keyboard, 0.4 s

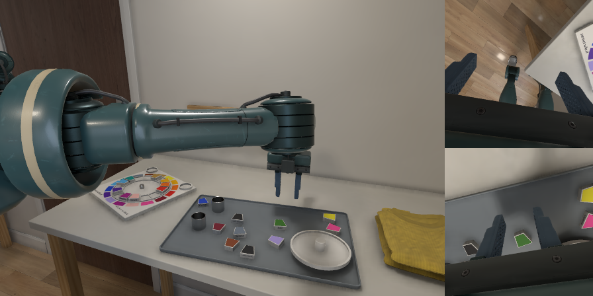R 174 382 730, 0 100 -1, 96 0 -29, 39. L -613 229 836, 0 100 0, 100 0 3, 110. Base. Camera 450, -1 32 95, 100 2 0

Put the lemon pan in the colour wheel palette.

R> d90 f3 s36 e4
